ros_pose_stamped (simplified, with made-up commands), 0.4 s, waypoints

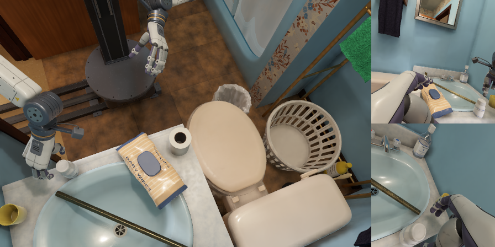R 700 -320 956, -1 0 -100, 71 -70 -1, 62, tips 15 9 124, 24 86 125, 6 86 125, -10 40 66, -21 39 59. L 490 32 1030, 42 -74 -53, -89 -24 -38, 96, tips 15 12 123, 21 -106 124, 4 -106 125, -13 -107 122, -28 -104 102. Base. Camera 994 -68 1826, -30 19 -94, 37 93 7
right_pose: {position: {x: 0.6997, y: -0.3201, z: 0.9556}, orientation: {x: -0.923, y: -0.385, z: 0.002, w: 0.002}}
right_gripper: {position: 0.0621}
right_thumb: {thumb_x: 0.0150, thumb_y: 0.0085, thumb_z: 0.1243}
right_index: {index_x: 0.0236, index_y: 0.0855, index_z: 0.1254}
right_middle: {middle_x: 0.0061, middle_y: 0.0856, middle_z: 0.1251}
right_ring: {ring_x: -0.0097, ring_y: 0.0403, ring_z: 0.0661}
right_little: {little_x: -0.0209, little_y: 0.0394, little_z: 0.0594}
left_pose: {position: {x: 0.4902, y: 0.0316, z: 1.0298}, orientation: {x: 0.636, y: -0.600, z: 0.464, w: 0.141}}
left_gripper: {position: 0.0960}
left_thumb: {thumb_x: 0.0151, thumb_y: 0.0120, thumb_z: 0.1231}
left_index: {index_x: 0.0211, index_y: -0.1057, index_z: 0.1242}
left_middle: {middle_x: 0.0040, middle_y: -0.1062, middle_z: 0.1253}
left_ring: {ring_x: -0.0125, ring_y: -0.1069, ring_z: 0.1215}
left_little: {little_x: -0.0281, little_y: -0.1044, little_z: 0.1022}
base: {forward: 0.0000, left: 0.0000, turn_left: 0.000}

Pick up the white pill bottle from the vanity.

right_pose: {position: {x: 0.6998, y: -0.3189, z: 0.9446}, orientation: {x: -0.923, y: -0.385, z: 0.002, w: 0.002}}
right_gripper: {position: 0.0622}
right_thumb: {thumb_x: 0.0151, thumb_y: 0.0082, thumb_z: 0.1243}
right_index: {index_x: 0.0236, index_y: 0.0857, index_z: 0.1254}
right_middle: {middle_x: 0.0063, middle_y: 0.0853, middle_z: 0.1252}
right_ring: {ring_x: -0.0097, ring_y: 0.0404, ring_z: 0.0663}
right_little: {little_x: -0.0206, little_y: 0.0394, little_z: 0.0595}
left_pose: {position: {x: 0.4904, y: 0.0315, z: 1.0295}, orientation: {x: 0.636, y: -0.600, z: 0.465, w: 0.142}}
base: {forward: 0.0000, left: 0.0001, turn_left: 0.000}
